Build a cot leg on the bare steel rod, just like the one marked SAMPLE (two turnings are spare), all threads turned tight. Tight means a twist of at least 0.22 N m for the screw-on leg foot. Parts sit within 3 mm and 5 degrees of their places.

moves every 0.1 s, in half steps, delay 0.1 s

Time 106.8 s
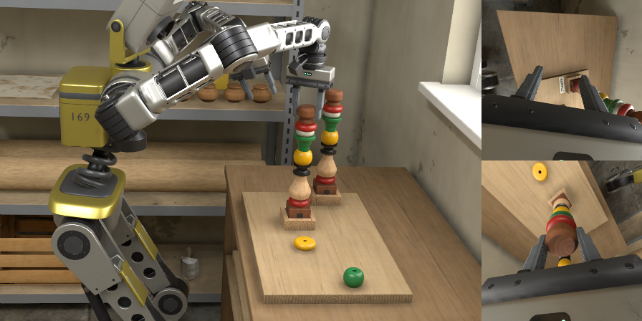C522 R554649699500600500406500533049e506595645 L529658770542588524590463477061e478615823

R500500500500500500500
hold
R500500500500492500500
R500500500500454500500
R500500500500414500500e506510496
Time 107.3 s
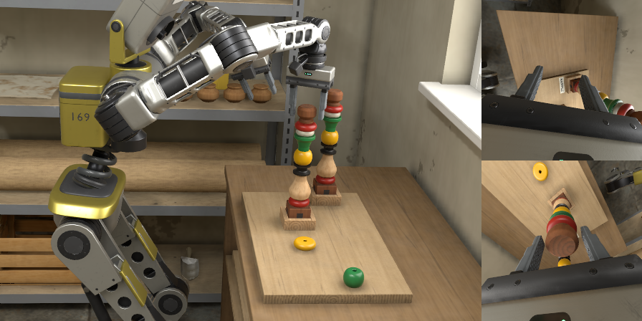C522 R554649699500600500405500531062e506595645 L529658770542588524590463477061e478615823

R500500500500392500500
R500500500500388500500
R501500498500388500500
R501500498501388498500
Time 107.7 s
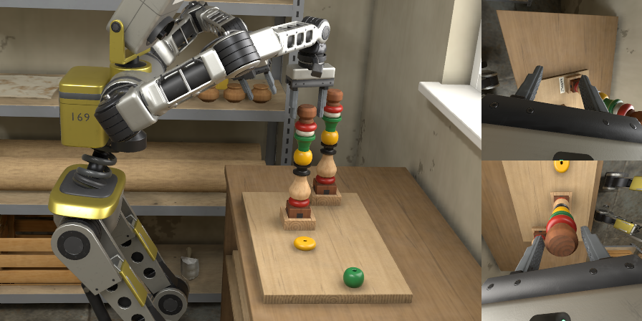C522 R554649699500600500408500460062e508598644 L529658770542588524590463477061e478615823

R500500500501388498500
R499500502500388500500
R500500500500388500500
R500500500500388500500
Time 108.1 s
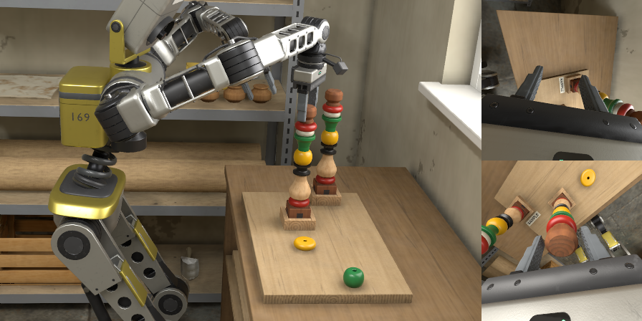C522 R554649699500600500467500406062e510602642 L529658770542588524590463477061e478615823

R500500500500388500500
R500500500500388500500e504510499
R500500500500388500500
R500500500500388500500
